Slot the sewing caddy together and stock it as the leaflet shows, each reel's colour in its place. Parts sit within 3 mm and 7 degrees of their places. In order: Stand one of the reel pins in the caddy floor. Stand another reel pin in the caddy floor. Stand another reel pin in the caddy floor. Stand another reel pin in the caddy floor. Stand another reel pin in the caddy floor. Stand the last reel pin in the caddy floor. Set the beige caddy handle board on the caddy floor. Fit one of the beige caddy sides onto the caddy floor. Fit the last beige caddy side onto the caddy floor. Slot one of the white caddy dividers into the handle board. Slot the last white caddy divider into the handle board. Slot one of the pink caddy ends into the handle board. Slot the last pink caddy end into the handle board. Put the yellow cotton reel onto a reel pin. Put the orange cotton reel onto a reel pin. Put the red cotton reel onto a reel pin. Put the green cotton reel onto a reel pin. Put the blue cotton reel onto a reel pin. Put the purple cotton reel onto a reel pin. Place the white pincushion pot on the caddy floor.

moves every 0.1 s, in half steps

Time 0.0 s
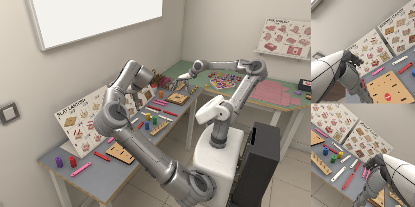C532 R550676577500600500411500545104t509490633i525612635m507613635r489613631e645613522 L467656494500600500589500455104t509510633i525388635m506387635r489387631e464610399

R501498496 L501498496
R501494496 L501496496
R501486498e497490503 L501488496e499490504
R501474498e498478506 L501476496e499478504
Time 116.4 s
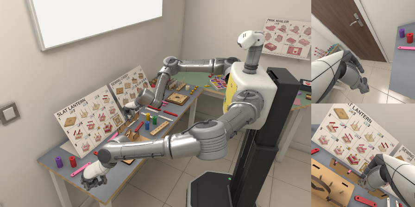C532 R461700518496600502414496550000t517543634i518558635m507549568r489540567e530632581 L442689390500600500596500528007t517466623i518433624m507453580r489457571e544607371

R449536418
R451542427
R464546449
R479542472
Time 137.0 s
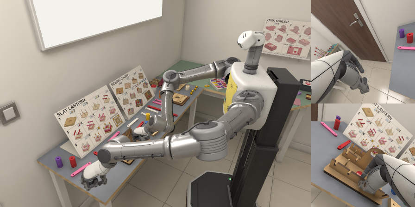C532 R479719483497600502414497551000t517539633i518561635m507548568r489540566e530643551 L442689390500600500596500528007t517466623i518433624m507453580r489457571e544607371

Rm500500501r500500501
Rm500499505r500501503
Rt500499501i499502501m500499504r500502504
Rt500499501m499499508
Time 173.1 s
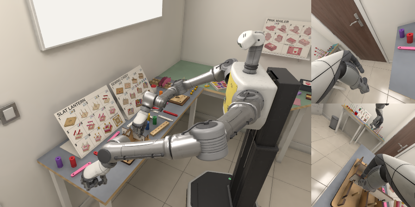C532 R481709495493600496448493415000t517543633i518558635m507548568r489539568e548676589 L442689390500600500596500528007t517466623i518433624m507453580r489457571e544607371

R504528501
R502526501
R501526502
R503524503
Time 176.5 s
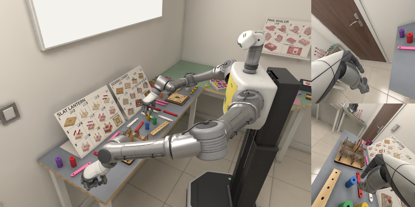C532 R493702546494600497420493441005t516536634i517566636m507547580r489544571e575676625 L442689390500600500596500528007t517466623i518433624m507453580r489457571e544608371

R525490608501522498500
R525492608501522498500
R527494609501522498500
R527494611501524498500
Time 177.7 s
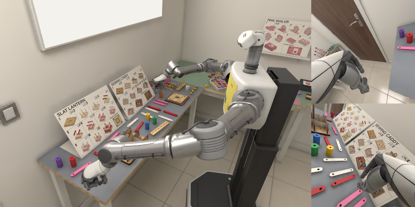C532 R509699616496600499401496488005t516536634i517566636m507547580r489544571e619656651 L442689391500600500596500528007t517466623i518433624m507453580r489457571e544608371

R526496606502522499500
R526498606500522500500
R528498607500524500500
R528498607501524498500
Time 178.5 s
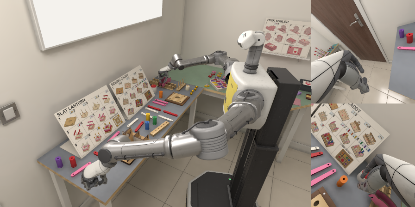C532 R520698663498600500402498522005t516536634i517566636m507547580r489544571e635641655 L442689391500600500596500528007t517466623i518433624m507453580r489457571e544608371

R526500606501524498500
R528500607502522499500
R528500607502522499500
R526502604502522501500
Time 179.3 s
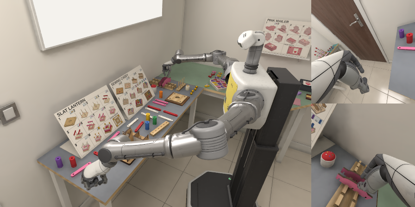C532 R530701704500600499414500550005t516536634i517566636m507547580r489544571e633641655 L442689391500600500596500528007t517466623i518433624m507453580r489457571e544608371

hold
hold
hold
hold
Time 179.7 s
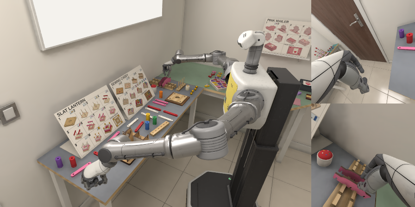C532 R531701706500600500414500551005t516536634i517566636m507547580r489544571e632641655 L442689391500600500596500528007t517466623i518433624m507453580r489457571e544608371

hold
R501498496
hold
hold
hold
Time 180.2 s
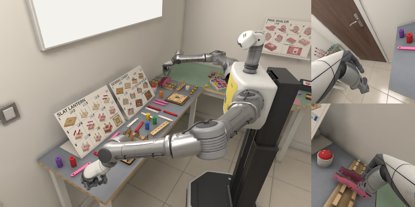C532 R530701705500600500414500551005t516536634i517566636m507547580r489544571e632642655 L442689391500600500596500528007t517466623i518433624m507453580r489457571e544608371

R502514499502502501500
R502530499502504501500
R502536499
R502534499500502500500
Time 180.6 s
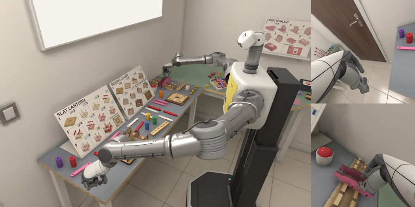C532 R530706705500600500415500552005t516536634i517566636m507547580r489544571e632645654 L442689391500600500596500528007t517466623i518433624m507453580r489457571e544608371

R503532497
R503526497
R502514499
hold
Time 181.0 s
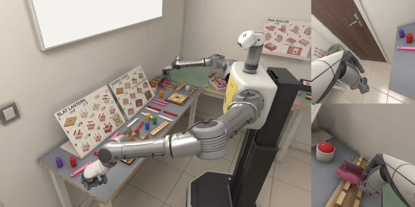C532 R531712705500600500415500553005t516536634i517566636m507547580r489544571e631649654 L442689391500600500596500528007t517466623i518433624m507453580r489457571e544608371

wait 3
Rt500501500i500497500
Rt501505500i501493500
hold
Rt501504500i501493499
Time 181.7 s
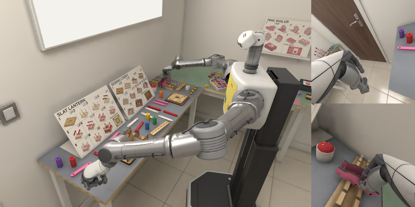C532 R531712705500600500415500553000t517538634i517561636m507547580r489544571e631649654 L442689391500600500596500528007t517466623i518433624m507453580r489457571e544608371

Rt501504500i501495499
Rt501511496i502487495m500500498r500500499
Rt502523490i504476489m500500496r500500497
Rt504532484i507468482r500500497
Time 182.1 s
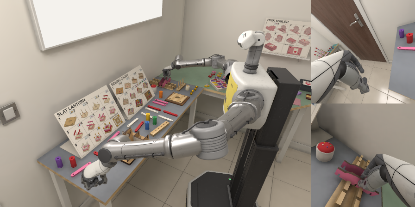C532 R531712705500600500415500553000t517540634i518557636m507547579r489544570e631649653 L442689391500600500596500528007t517466623i518433624m507453580r489457571e544608371

R502494499t504532485m500500497r500500497
R502482499t504531485i506468483m500500497r500500497
R502470499t504532485m500500497r500500497
R502458499t504532485m500500497r500500497
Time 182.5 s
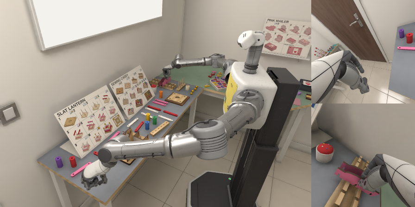C532 R531709705500600500415500553000t517541634i518557635m507547574r489544566e632647654 L442689391500600500596500528007t517466623i518433624m507453580r489457571e544608371

R501452496t504532485m500500497r500501497
R501454498t504532484m500500497r500501497
R502462499t504532484m500500497r500501497
R502478499t504532484m500500497
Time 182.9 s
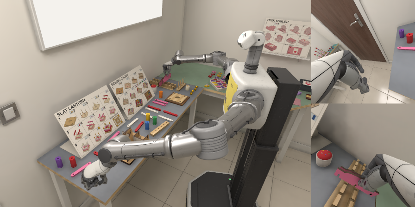C532 R530700705500600500415500553000t517542634i518557636m507547570r489545562e633642655 L442689391500600500596500528007t517466623i518433624m507453580r489457571e544608371

R502492499t504531485i507468482m500501498r500501499
Rt504531485m500501498r499502499
Rt504531485
Rr499498504
Rr500498504
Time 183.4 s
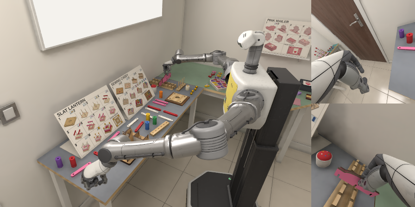C532 R531700705500600500415500553000t517542634i518557636m507549568r488546561e633641655 L442689391500600500596500528007t517466623i518433624m507453580r489457571e544608371

Rr500498503
Rr500497502
Rr500497502
Rr500497502
Rr501497503
hold
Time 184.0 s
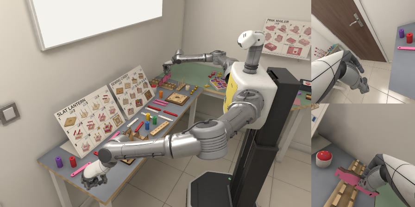C532 R531700705500600500415500553000t517542634i518557636m507548568r489540567e633641655 L442689391500600500596500528007t517466623i518433624m507453580r489457571e544608371

hold
hold
R493490473500496500500
R484482444500490500500
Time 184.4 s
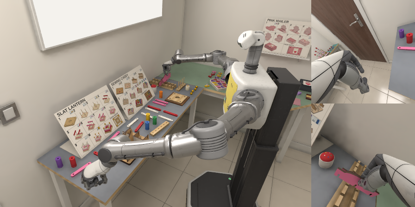C532 R530699703500600500415500552000t517542634i518557636m507548568r489539568e633641655 L442689391500600500596500528007t517466623i518433624m507453580r489457571e544608371

R477474422500486500500
R473472406499482502500
R471470399499480502500
R469470399498480501500e489492501
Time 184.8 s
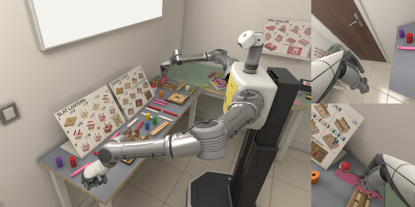C532 R523693682499600501408499539000t517542634i518557636m507548568r489539568e634639655 L442689391500600500596500528007t517466623i518433624m507453580r489457571e544608371

R467470398498482501500e481496501
R468472396498482499500e477504500
R468474396498480499500e469508500
R468474396498480501500
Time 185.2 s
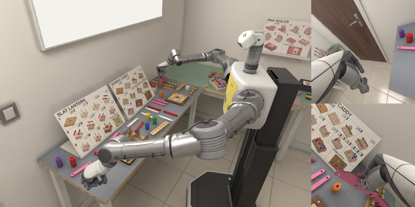C532 R515688659499600500403499526000t517542634i518557636m507548568r489539568e630638655 L442689391500600500596500528007t517466623i518433624m507453580r489457571e544608371

R469474397498480501500
R469474397499480502500
R469476399499482502500
R469476399498482501500
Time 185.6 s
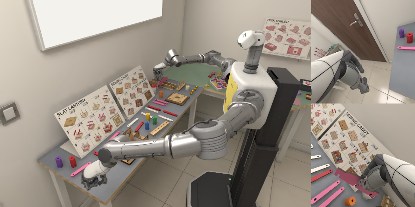C532 R507683637498600500401498512000t517542634i518557636m507548568r489539568e622642655 L442689391500600500596500528007t517466623i518433624m507453580r489457571e544608371

R468476396498480501500
R468476396498480501500
R469478399498482499500
R469478399498482499500
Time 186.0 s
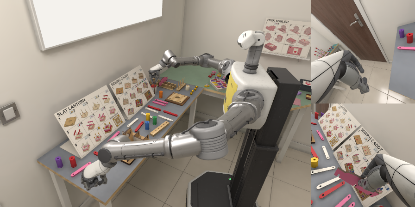C532 R500678614498600499400498498000t517542634i518557636m507548568r489539568e608647652 L442689391500600500596500528007t517466623i518433624m507453580r489457571e544608371

R468480396499480502500
R468480396499480502500
R469480397498482501500
R469482399498482501500
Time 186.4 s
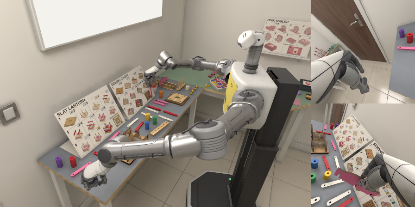C532 R492674592498600498401497484000t517542634i518557636m507548568r489539568e591651646 L442689391500600500596500528007t517466623i518433624m507453580r489457571e544608371

R469484399499480502500
R468484396499480502500
R468484396498482501500
R469486399498482501500
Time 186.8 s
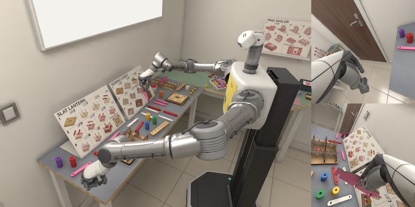C532 R484672569498600497405497470000t517542634i518557636m507548568r489539568e573654636 L442689390500600500596500528007t517466623i518433624m507453580r489457571e544608371

R469488399499482502500
R469488399499482502500
R469490397498480501500
R469492397498480501500
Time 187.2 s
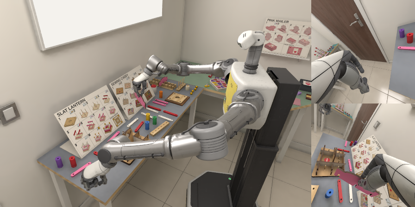C532 R477670546498600497410497456000t517542634i518557636m507548568r489539568e557654622 L442689390500600500596500528007t517466623i518433624m507453580r489457571e544607371

R469494397499482504500
R469496399499482504500
R469498399498482501500
R469502399498482501500
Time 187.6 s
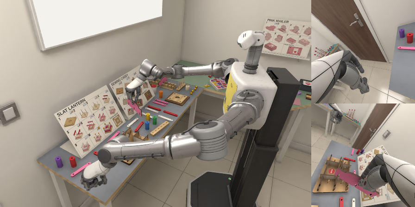C532 R469669523498600496417496444000t517542634i518557636m507548568r489539568e545652606 L442689390500600500596500528007t517466623i518433624m507453580r489457571e544607371

R468506401498482501500
R468508401497482503500
R469512399499480504500
R468518401499480504500
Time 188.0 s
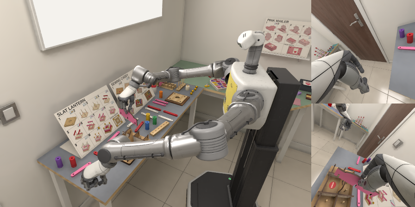C532 R462672503498600496425496434000t517542634i518557636m507548568r489539568e536650587 L442689390500600500596500528007t517466623i518433624m507453580r489457571e544607371

R470526403498482501500
R471536407498482501500
R472546412497482503500
R474560421497482503500
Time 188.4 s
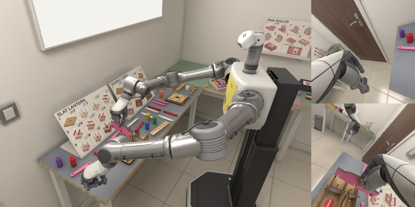C532 R455681480498600495437495422000t517542634i518557636m507548568r489539568e531649567 L442689390500600500596500528007t517466623i518433624m507453580r489457571e544607371

R480574437499484504500
R486584453499484504500
R492576475497486503500
R498558491498490501500
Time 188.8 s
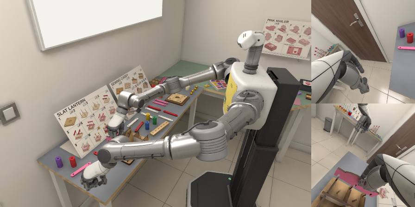C532 R451698470498600495447494416000t517542634i518557636m507548568r489539568e532652552 L442689390500600500596500528007t517466623i518433624m507453580r489457571e544607371

R501532502
hold
R503500505499500502500
R503498503
